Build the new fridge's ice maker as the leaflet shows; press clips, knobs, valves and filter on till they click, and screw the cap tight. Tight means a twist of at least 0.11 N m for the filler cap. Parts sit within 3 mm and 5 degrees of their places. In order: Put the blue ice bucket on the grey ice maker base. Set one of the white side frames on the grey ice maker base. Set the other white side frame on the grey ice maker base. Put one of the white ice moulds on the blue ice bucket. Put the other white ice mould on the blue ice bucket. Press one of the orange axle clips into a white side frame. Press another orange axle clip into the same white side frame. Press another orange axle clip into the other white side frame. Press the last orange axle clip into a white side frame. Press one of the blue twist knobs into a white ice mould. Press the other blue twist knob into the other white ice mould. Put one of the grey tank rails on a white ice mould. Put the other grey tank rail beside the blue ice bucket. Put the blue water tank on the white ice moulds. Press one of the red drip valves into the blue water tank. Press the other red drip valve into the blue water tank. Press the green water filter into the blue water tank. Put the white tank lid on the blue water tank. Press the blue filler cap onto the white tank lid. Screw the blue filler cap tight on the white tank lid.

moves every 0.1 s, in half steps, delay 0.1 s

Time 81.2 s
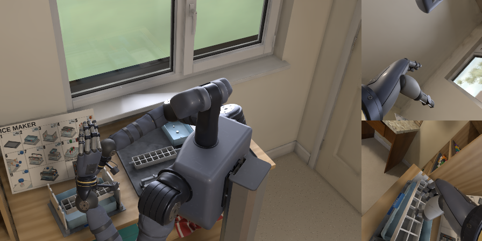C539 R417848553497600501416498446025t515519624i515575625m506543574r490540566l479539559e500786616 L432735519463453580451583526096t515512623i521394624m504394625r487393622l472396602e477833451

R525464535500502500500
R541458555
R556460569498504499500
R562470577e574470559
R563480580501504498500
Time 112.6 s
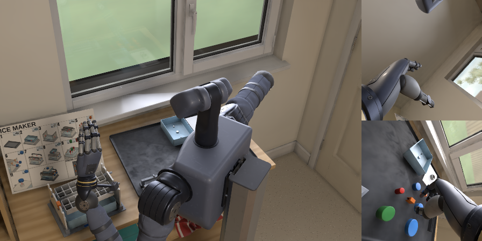C539 R545865645531594514457501591016t514525624i515568625m506544574r490540566l479539560e592759634 L432735519463453580451583526096t515512623i521394624m504394625r487393622l472396602e477833451

R496530507
R497534505
R499532502
R500530500
R500528500
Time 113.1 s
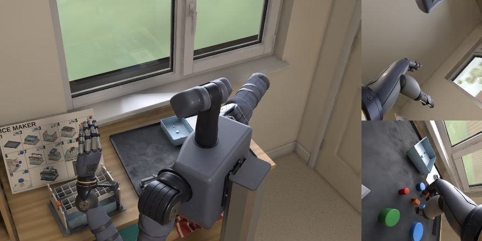C539 R544872646531594515457500590016t514525624i515568625m506544574r490540566l479539560e588764635 L432735520463453580451583526096t515512623i521394624m504394625r487393622l472396602e477833451

R501516498
R500504500
R500500500
Rt501506500i500496500
Ri500495500
Rt500506500i500495500
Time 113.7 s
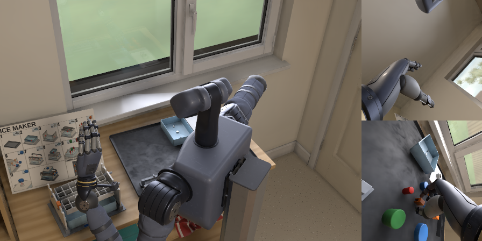C539 R544876646531594515457500590015t515526624i515567625m506544574r490540566l479539560e586766636 L432735520463453580451583526096t515512623i521394624m504394625r487393622l472396602e477833451

Rt500505500i500495500
Rt500504500i501495500
Rt500505500i501494500
Rt500505500i501494500
Rt500503499i500496499
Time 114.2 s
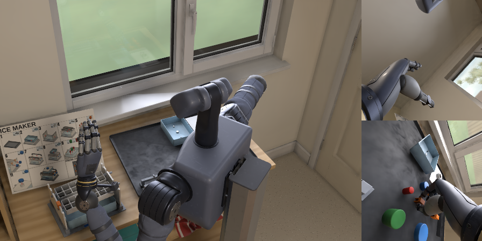C539 R544876646531594515457500590003t515534625i516560626m506544574r490540566l479539560e586766636 L432735520463453580451583526096t515512623i521394624m504394625r487393622l472396602e477833451

Rt501509496i501491496m500500498r500501498l500500498
Rt501515494i502486494m500500497r500500497l501500497
Rm500500497r500500497
Rt502515495i503486495m500500497r500500497l501501497
Rm500500497r500500497
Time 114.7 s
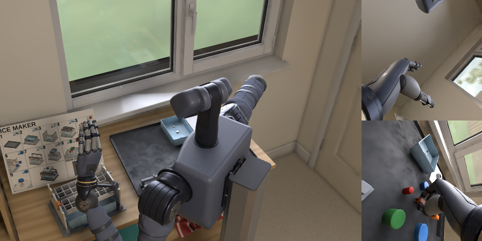C539 R544876646531594515457500590001t515535624i516558625m506544572r490540563l479539557e586766636 L432735520463453580451583526096t515512623i521394624m504394625r487393622l472396602e477833451

Ri502486495m500500497r500500497l500500498
Rm500500497r500500497l500500498
R500496500
R500474500m500500497r500501497l500501498
R497450501500498500500
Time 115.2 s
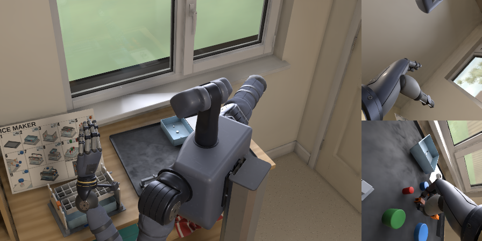C539 R544876646531594515457500590001t515535624i516558625m506544567r491540559l479540553e586766636 L432735520463453580451583526096t515512623i521394624m504394625r487393622l472396602e477833451

R478434500501490503500
R457428501501480506500m500500497r499501499l500501499
R433434505503476507500
R416444506503476507500
R406448506502476508500m500501499r500502499l500501499
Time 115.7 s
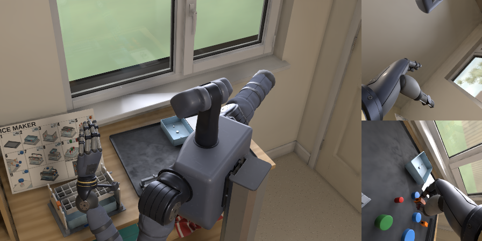C539 R533857647524595521444496583001t515535624i516558625m507544563r490542557l478541551e592758633 L433735519463453580451583526096t515512623i521394624m504394625r487393622l472396602e477833451

R404448505502474508500
R405450504503474507500
R404452498503474507500
R400458489502474508500e461508520
R400466482502474508500e452512519
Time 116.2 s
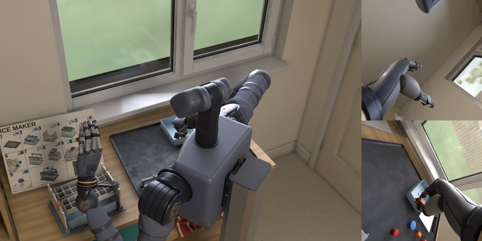C539 R506844647512595527426491567002t515535624i516558625m507545562r490543556l478542551e585760637 L432735519463453580451583526096t515512623i521394624m504394625r487393622l472396602e477833451

R400474474502474508500e443520518
R403486462500474507500e439524518
R403488455502474508500e430522517
R405494452502476508500
R406498450502476508500
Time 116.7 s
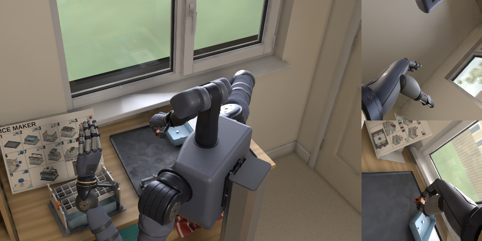C539 R481839639500596529414485549002t515535624i516558625m507545562r490543556l478542551e572765641 L432735520463453580451583526096t515512623i521394624m504394625r487393622l472396602e477833451

R407500448503476507500
R407500448503476507500
R406500447502474508500e423520498
R406500447502474508500e422514496
R407498448502476508500e423514491
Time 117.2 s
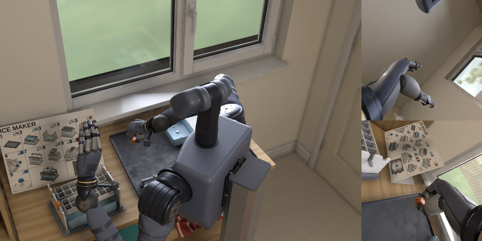C539 R455839625487595530406478527002t515535624i516558625m507545562r490543556l478542551e551771642 L432735520463453580451583526096t515512623i521394624m504394625r487393622l472396602e477833451

R407498448502476508500e425512488
R408498446502476508500
R412500441502474508500
R414500438502474508500
R417498433502476508500e427506473
